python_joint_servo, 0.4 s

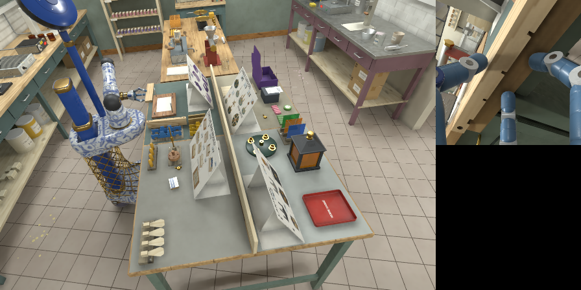R joints -84 62 10 110 -79 97 -7, 283 343 -4, 97 -22 -5, -5 0 -100, 50, tips 0 -33 147, 29 16 147, -29 17 147. Torso joints 492. Base. Camera 295 -1551 1095, 21 69 -70, 94 -34 -6
arm.servo_j([-1.467, 1.076, 0.177, 1.921, -1.385, 1.698, -0.129])
arm.gripper.move(0.050)
arm.move_thumb(0.000, -0.033, 0.147)
arm.move_index(0.029, 0.016, 0.147)
arm.move_middle(-0.029, 0.017, 0.147)
torso.move(0.492)
base.move(0.000, 0.000, 0.000)

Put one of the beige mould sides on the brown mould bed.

arm.servo_j([-1.450, 1.067, 0.165, 1.936, -1.404, 1.676, -0.124])
arm.gripper.move(0.049)
arm.move_thumb(0.000, -0.030, 0.147)
arm.move_index(0.026, 0.015, 0.147)
arm.move_middle(-0.027, 0.016, 0.147)
